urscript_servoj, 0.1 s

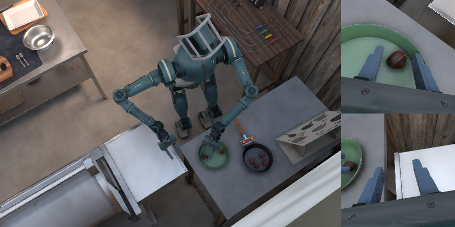R joints 79 87 -89 119 56 -32 -144, 513 -352 1017, 79 20 -58, 25 -97 -1, 46. L joints 77 3 -93 72 -120 37 26, 568 -168 939, 44 -60 -67, -80 -60 1, 47. Torso joints 415. Base. Camera 1058 -484 2849, -40 10 -91, 37 93 -6
servoj([1.3801, 1.5103, -1.5488, 2.0717, 0.9818, -0.5573, -2.5145]) # right
rq_move(148) # right
servoj([1.3491, 0.0585, -1.6187, 1.2486, -2.0928, 0.6509, 0.4593]) # left
rq_move(147) # left
set_torso([0.415])
set_base([0.000, 0.000, 0.0000])

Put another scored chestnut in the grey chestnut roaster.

servoj([1.3244, 0.0500, -1.6283, 1.2290, -2.1134, 0.6338, 0.4601]) # left
rq_move(160) # left
set_base([0.000, 0.000, 0.0002])
